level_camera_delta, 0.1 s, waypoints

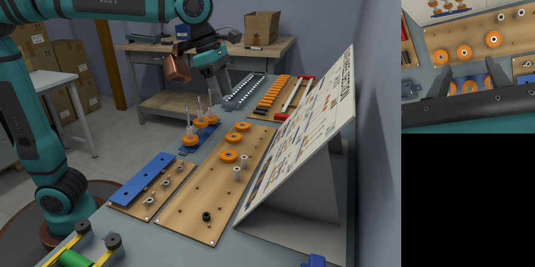R 46 248 642, 27 95 -13, -44 0 -90, 60. Camera 397, -3 49 87, 100 6 0

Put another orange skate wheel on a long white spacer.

R517521466502498503500
